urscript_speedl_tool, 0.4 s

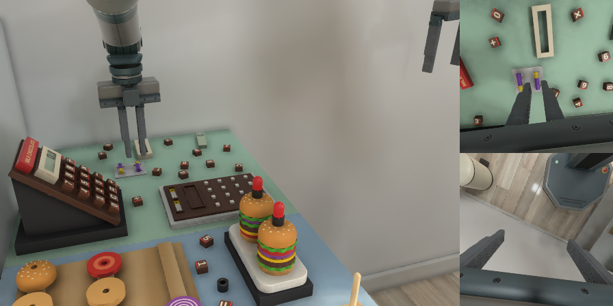R 573 261 1115, 0 100 0, -81 0 -58, 128. L -221 407 878, 0 100 0, 94 0 34, 21. Base. Camera 460, 0 43 90, 100 0 0

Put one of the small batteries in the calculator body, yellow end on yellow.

speedl(in_tool([0.000, 0.000, 0.000, 0.00, 0.00, 0.00]), a=5) # right
rq_move(0) # right
speedl(in_tool([0.000, 0.001, 0.000, 0.00, 0.00, 0.00]), a=5) # left
rq_move(213) # left
set_base([0.000, 0.000, 0.000])
